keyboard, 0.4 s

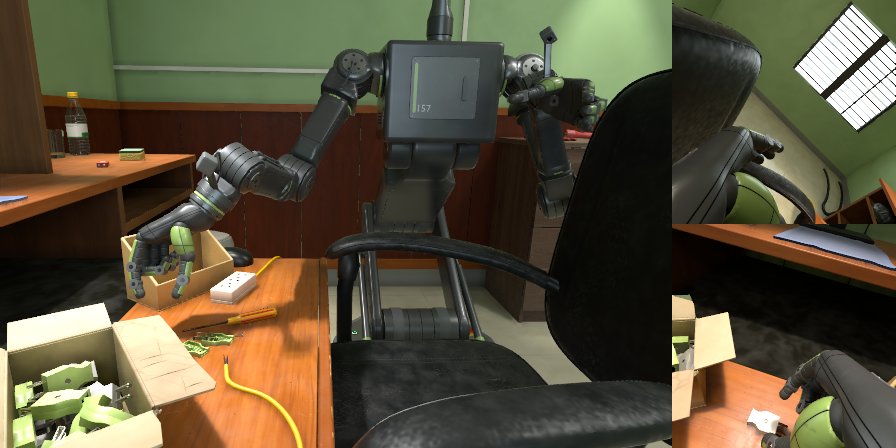R -260 250 584, -1 91 -42, -100 0 1, 24, tips 15 20 125, 16 74 126, 6 43 74, -10 40 66, -21 39 60. L 344 -34 707, -74 21 -64, -67 -7 74, 96, tips 15 12 123, 21 -106 124, 4 -106 125, -13 -107 122, -28 -104 102. Camera 342, 0 24 97, 100 -1 0

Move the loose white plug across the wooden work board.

R> a1 f36 s1
